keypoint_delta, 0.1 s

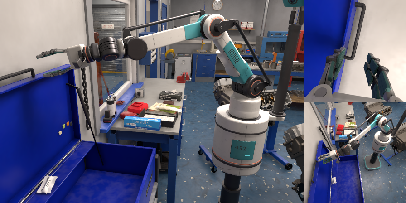R -410 175 905, -97 24 -5, -24 -97 5, 60. Camera 1775, 0 34 94, 100 -1 0

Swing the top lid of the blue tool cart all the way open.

R546490498506523500494483502
